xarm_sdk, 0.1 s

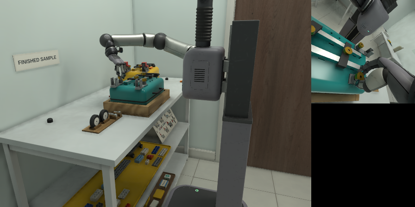R 468 -44 927, 0 0 -100, -87 49 0, 18, tips 13 23 104, 20 52 105, 5 54 105, -9 35 47. Base. Camera -98 977 1153, 33 -89 -31, -94 -34 -1
arm.set_servo_cartesian([468.5, -43.5, 926.7, 180.0, -0.1, -119.6])
arm.set_gripper_position(185)
arm.move_thumb(12.6, 23.1, 104.1)
arm.move_index(20.4, 52.2, 105.4)
arm.move_middle(5.2, 54.5, 105.1)
arm.move_ring(-8.6, 35.3, 47.3)
base.move(0.0, 0.0, 0.0)

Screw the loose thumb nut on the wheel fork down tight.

arm.set_servo_cartesian([468.5, -43.2, 927.1, 180.0, 0.1, -151.4])
arm.set_gripper_position(20)
arm.move_thumb(13.7, 43.8, 97.2)
arm.move_index(18.3, 41.8, 101.9)
arm.move_middle(5.0, 45.0, 101.1)
arm.move_ring(-9.1, 35.6, 47.0)
